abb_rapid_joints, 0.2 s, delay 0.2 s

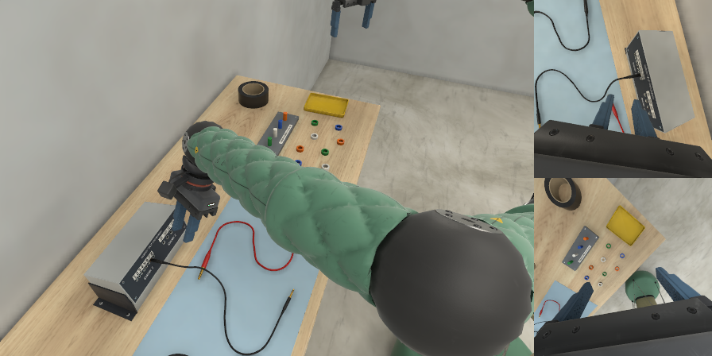R joints 117 11 -94 76 -65 97 -114, 794 127 339, 0 0 -100, 0 -100 0, 110. L joints 12 125 -28 110 95 -74 112, 504 800 152, -8 40 -91, 98 20 0, 32. Torso joints 532. Camera -4 910 795, 60 -38 -70, -52 -85 1
T_ROB_R: MoveAbsJ [117.0,11.5,-94.0,76.4,-64.8,97.3,-114.4], vmax, fine, tool0;
T_ROB_R: g_MoveTo 110.0;
T_ROB_L: MoveAbsJ [11.6,124.8,-28.2,110.5,94.8,-74.3,111.8], vmax, fine, tool0;
T_ROB_L: g_MoveTo 32.0;
Set_torso [532.5];

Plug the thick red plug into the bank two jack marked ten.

T_ROB_R: MoveAbsJ [117.0,11.5,-94.0,76.5,-64.8,97.2,-114.3], vmax, fine, tool0;
T_ROB_L: MoveAbsJ [4.3,125.9,-23.7,109.7,97.7,-79.4,129.1], vmax, fine, tool0;
Set_torso [533.7];
